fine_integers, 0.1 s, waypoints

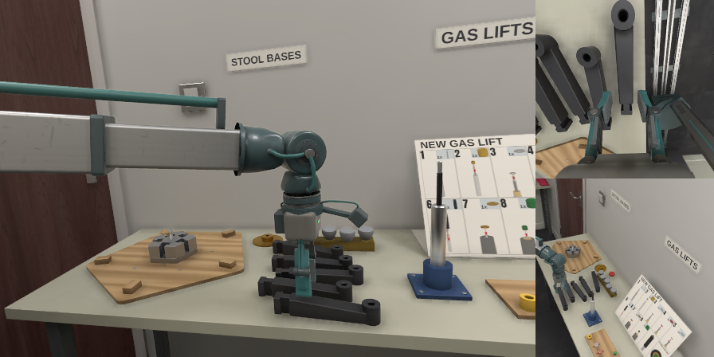R -15 -785 63, 0 0 -100, -81 59 0, 41. Base. Camera -498 -563 343, 93 -32 -17, -33 -94 -7
-1532,-78534,6308,-14247,27991,-8,4142,0,0,0

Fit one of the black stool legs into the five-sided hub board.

-1976,-78589,2708,-14158,28022,4,4139,18,11,-3
